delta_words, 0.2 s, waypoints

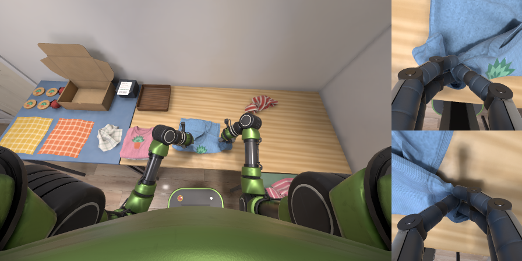R 173 791 338, 0 99 12, 97 -3 25, 0, tips 0 -6 145, 12 4 147, -12 6 147. L -56 747 306, 0 97 25, 100 1 -2, 0, tips 0 4 146, 12 -7 147, -12 -6 147. Base. Head 0 63. Camera 852, 0 89 45, 100 0 0

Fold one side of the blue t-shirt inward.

R up 18 near 22 tipaway 5 cw 7 tipleft 1t500530480i500476485m500475486 L left 1 up 2 near 9 tipaway 1 ccw 1t500468478i500525486m500525486 B500500500
